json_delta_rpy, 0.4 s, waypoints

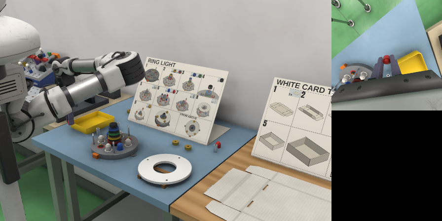R 561 198 85, 0 1 -100, 36 93 1, 20. Base. Camera -219 -927 668, 72 58 -38, 62 -78 -2

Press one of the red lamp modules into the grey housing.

{"arm": {"position": {"x": -1.0, "y": -140.2, "z": 12.3}, "rotation": {"roll": -0.1, "pitch": 0.3, "yaw": -11.5}, "grip": 0.00}}
